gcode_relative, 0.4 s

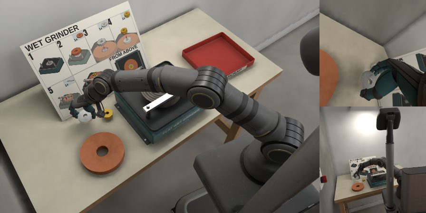R 475 469 60, 1 -2 -100, 53 85 -1, 46, tips 13 9 105, 20 67 105, 5 67 105. Base. Camera -126 464 881, 52 -25 -81, -42 -91 2

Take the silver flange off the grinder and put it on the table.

G91 G1 X0.6 Y5.4 Z-32.6 A-0.1 B-0.3 C0.0 S31.8
M100 (thumb) -1.0 -7.9 2.0
M100 (index) 1.1 3.9 0.7
M100 (middle) 0.0 4.1 1.9
